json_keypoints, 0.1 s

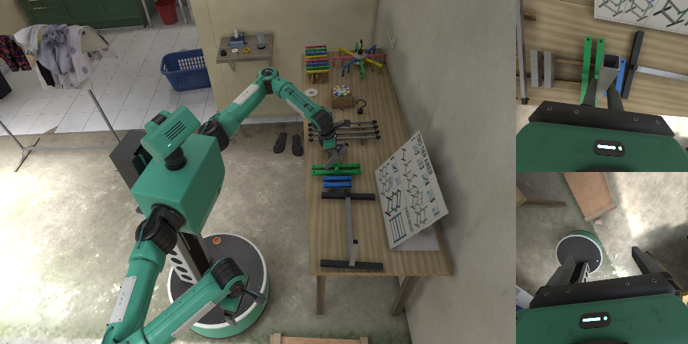R 405 -359 256, 0 0 -100, 0 -100 0, 110. L 568 415 177, 33 6 -94, 21 -98 1, 20. Base. Camera 706 -694 1340, -29 60 -75, 94 31 -11
{"right": {"points": [404.8, -358.9, 375.7, 404.6, -293.9, 255.7, 404.5, -423.9, 255.7]}, "left": {"points": [529.3, 408.4, 290.7, 572.6, 396.2, 177.7, 564.3, 434.8, 177.2]}, "base": [0.0, 0.0, 0.000]}

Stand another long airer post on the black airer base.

{"right": {"points": [404.8, -359.1, 375.4, 404.6, -294.0, 255.5, 404.5, -424.0, 255.4]}, "left": {"points": [519.8, 385.1, 286.7, 578.2, 386.2, 181.4, 574.0, 405.7, 181.2]}, "base": [0.0, -0.1, 0.000]}
